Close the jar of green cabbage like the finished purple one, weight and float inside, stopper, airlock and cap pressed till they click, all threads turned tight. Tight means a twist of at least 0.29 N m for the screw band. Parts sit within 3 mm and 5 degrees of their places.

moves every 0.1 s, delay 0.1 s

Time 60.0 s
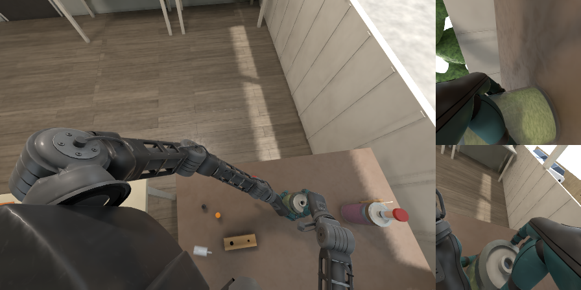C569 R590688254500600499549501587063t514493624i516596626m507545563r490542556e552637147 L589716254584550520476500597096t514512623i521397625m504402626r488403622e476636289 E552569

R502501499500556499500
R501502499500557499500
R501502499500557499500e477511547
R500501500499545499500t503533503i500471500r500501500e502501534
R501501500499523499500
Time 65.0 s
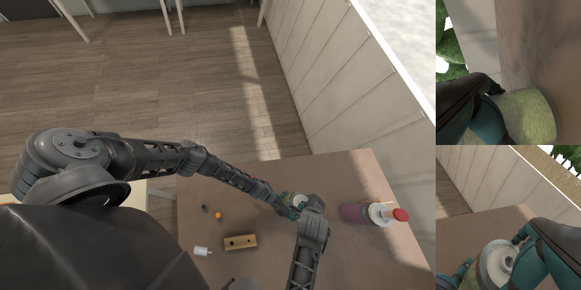C569 R590689254500600500583500556061t516496624i515599626m507545563r490542556e539644154 L589716254584550520477500597096t514511623i521397625m504403626r488404623e476636289 E552569

hold
R501501500500507500500
R500501500500513500500
R500501500500515500500
R500501500500515500500
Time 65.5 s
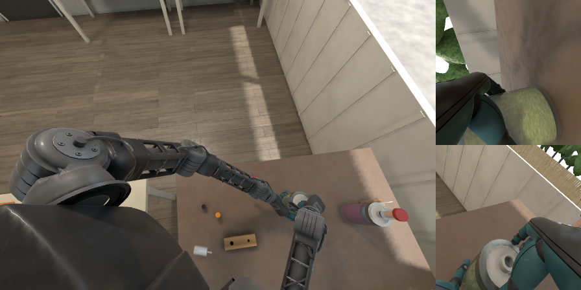C569 R590689254500600500588500548061t517496624i515599626m507545563r490542556e536646156 L589716254584550520477500597096t514511623i521397625m504403626r488404623e476636289 E552569

R500501500500515500500t501533500r500501500
R500501499499515500500e493503513
R500501499499515500500e500501511
R501501500500515500500e506499509
R501501500500515500500e509498508
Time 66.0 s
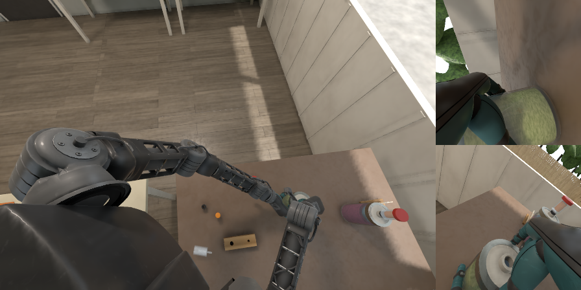C569 R589688254500600500598500522061t516496624i515599626m507545563r490543556e532647163 L589716254584550520477500597096t514511623i521397625m504403626r488404623e476636289 E552569

R500501499500515500500e511498508
R501501499500515500500e511498509
R501501499499515500500e511497510
R500501499499516501500e510497511
R500501499500515501500t507533500i498469502e509497511
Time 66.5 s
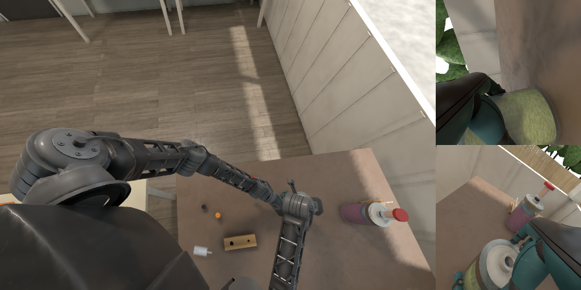C569 R590688254501600500600499492061t512496624i518599626m507545563r490543556e538646168 L589716254584550520477500597095t513511623i521398625m505403626r488403623e476636289 E552569

R499501499500512501500
R499500500500499500500t511532500 L500500500500500500500t501479504m500508500r500505501
hold
hold
R499500501
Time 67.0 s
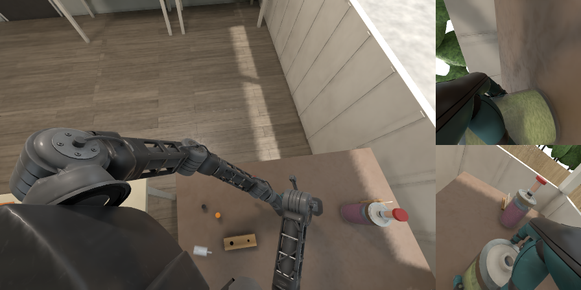C569 R590688253501600500599499487061t515497624i517601626m507545563r490543556e540645169 L589716254585550518479501598094t513510624i521400626m505402626r488403623e476635290 E552569

Lt502480504m500509501
Rt508531500i498468502
R498501501500505501500
R497502501500510501500e504499508
R497502500500510501500 Lt503479504i499507502m499508500r500504501
Rt511530500i497467502
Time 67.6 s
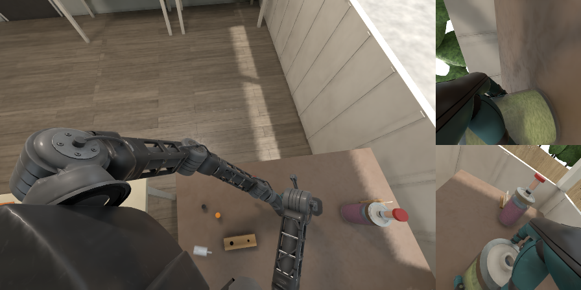C569 R590689254501600500598499480060t512498624i517601625m507545563r490543556e541645170 L589716254585550518479500598094t513510624i521400626m505403627r488403623e476635290 E552569

hold
Rt513530500 Lm500510500
R500500500500500500500 L500500500500500500500
hold
Lt502479504i499508502m500512500
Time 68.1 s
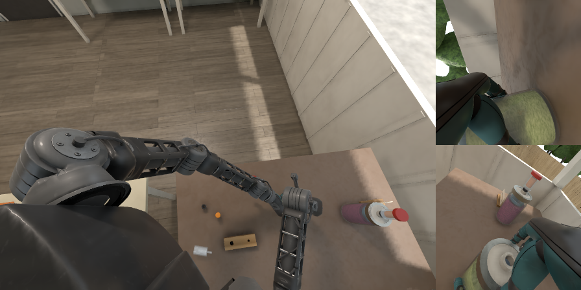C569 R590688253501600500598499479060t515498625i515601625m507545563r490543556e541645170 L588716253585550517480500598092t514508624i521401626m504402626r488402623e476635290 E552569

hold
Rt508529500i499469503 Lt502480503i500507501m500511500
Rt504514502i499485503 Lt501490502i500503501m500505500r500502500
Rt500499500i501500500 Lt500501500i500499500m500500501r501500500
Rt500498500i500502500 Lt500503499i500497499m500498500r500498500
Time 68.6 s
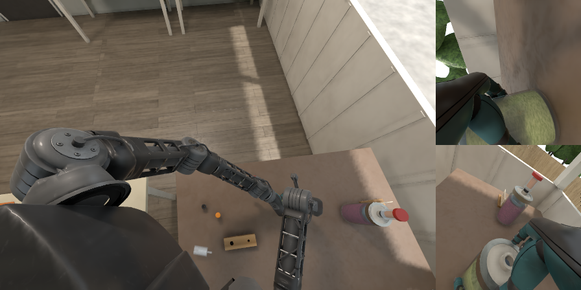C569 R590688253501600500598499480061t516497625i514602625m507545563r490543556e541645170 L588716253585550517480500598092t515508624i521401626m504402626r488402623e476635291 E552569

Rt500496500i500503499 Lt500504498i500496498m500496500r500496500
Rt500492498i500502499m500499503r500499503 Lt500508496i500490495m500489497r500490497
Rm500499506r500499505 Li500487493m500490497r500490497
Rm500500506r500499505 Lt500504498i500486491m500493497r500493497
Rt499498500i500502499m500500506r500499505 Lt502501500i500496498r500496498
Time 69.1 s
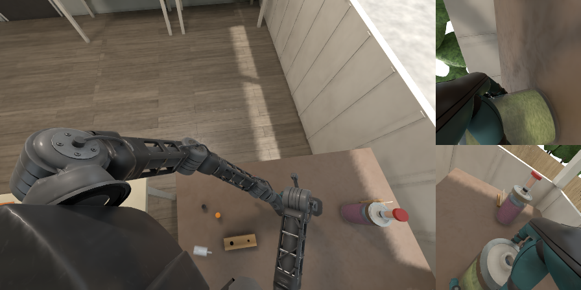C569 R590688253501600500598499478070t516490623i515604624m507544566r490542559e541645170 L589716254585550518479500598096t515517620i521392623m504391624r488392621e476635290 E552569

Rm500499505r500499504 Li500501501
Ri500503499m500499504r500499504 Li500504503
Lt499500500
hold
Ri500501500
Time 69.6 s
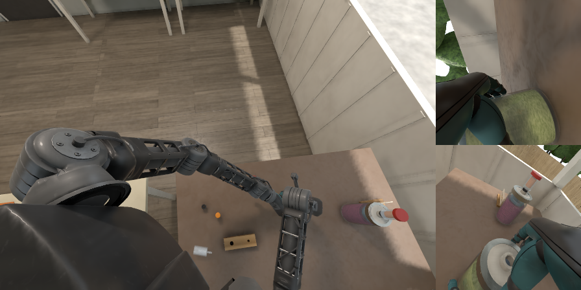C569 R590688253501600500598499478072t515488623i515606623m507543574r490541566e541645170 L588716254585550518479500598096t516518620i521389621m504389623r488388619e476635290 E552569

R500500500i500499500
hold
hold
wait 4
R500498500 L498499500500499500500t500504497i500496497m500496497r500496498
R499496500500502501500 L496498499
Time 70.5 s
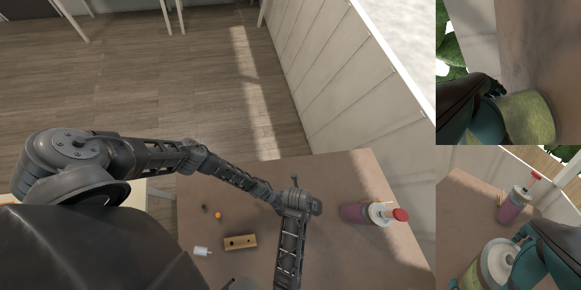C569 R590688253500600500598499478072t515488623i515606623m507543574r490541566e541645170 L588716254585550518479500598096t516518620i521389621m504389623r488388619e476635290 E552569

R499491500 L491495498500499500500
R499485500 L486491497
R500482500 L481489496
R500481500 L477487495
R500484500 L477486495
